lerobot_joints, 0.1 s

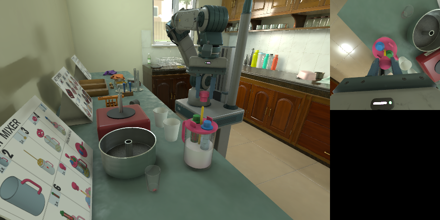R joints -13 40 68 78 -37 86 28, 394 431 278, 1 0 -100, 77 -64 1, 32. Torso joints 505. Base. Camera 769 861 447, -43 -82 -38, -89 46 1
{"j1.pos": -12.9, "j2.pos": 40.1, "j3.pos": 68.2, "j4.pos": 78.0, "j5.pos": -37.2, "j6.pos": 85.8, "j7.pos": 28.1, "grip.pos": 29, "t1.pos": 504.7, "forward.pos": 0.0, "left.pos": 0.0, "turn_left.pos": 0.0}

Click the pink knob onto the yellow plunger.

{"j1.pos": -12.9, "j2.pos": 40.0, "j3.pos": 68.2, "j4.pos": 78.0, "j5.pos": -37.2, "j6.pos": 85.8, "j7.pos": 28.1, "grip.pos": 20, "t1.pos": 504.7, "forward.pos": 0.0, "left.pos": 0.0, "turn_left.pos": 0.0}
